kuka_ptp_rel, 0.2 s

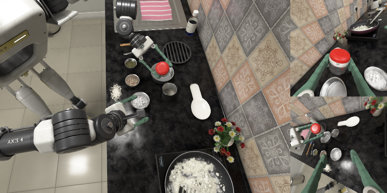R joints 123 -3 -73 50 -69 18 -93, 667 169 1114, -2 69 -72, 87 -34 -35, 84. L joints 142 78 -119 135 -29 -49 -90, 627 399 1094, 91 -2 -43, -22 -88 -43, 58. Torso joints 424. Camera 848 -36 1761, -27 37 -89, 78 62 2

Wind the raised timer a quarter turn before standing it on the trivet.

R: PTP_REL {A1 0.07, A2 0.01, A3 0.03, A4 0.02, A5 -0.04, A6 0.01, A7 0.03}
L: PTP_REL {A1 -1.69, A2 8.30, A3 0.61, A4 -0.56, A5 6.22, A6 3.40, A7 -5.05}
L: GRIP(48.5)
